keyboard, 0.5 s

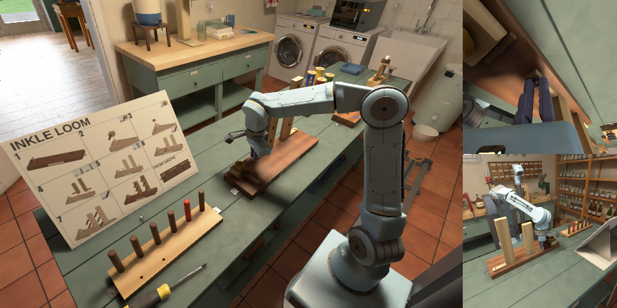R 108 548 648, 4 100 2, -38 -1 92, 9. Camera 601, 3 65 76, 100 -5 0

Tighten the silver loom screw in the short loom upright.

> d3 i1 e46 j1 x9
